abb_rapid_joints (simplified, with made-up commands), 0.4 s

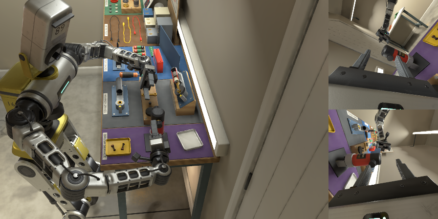R joints 78 35 -89 67 -5 76 161, 485 -46 210, -31 95 0, -16 -5 99, 70. L joints 4 62 -8 114 -34 47 -155, 411 182 210, 31 -95 0, -23 -7 -97, 70. Torso joints 426. Base. Camera 646 -914 1144, -11 72 -68, 98 19 4
T_ROB_R: MoveAbsJ [77.5,35.2,-89.0,66.8,-4.8,76.0,160.7], v10, fine, tool0;
T_ROB_R: g_MoveTo 69.9;
T_ROB_L: MoveAbsJ [3.7,62.4,-7.6,114.3,-34.1,47.2,-155.2], v10, fine, tool0;
T_ROB_L: g_MoveTo 69.9;
Set_torso [426.4];
Set_base [0.0,0.0,0.0];

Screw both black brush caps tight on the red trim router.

Stop;
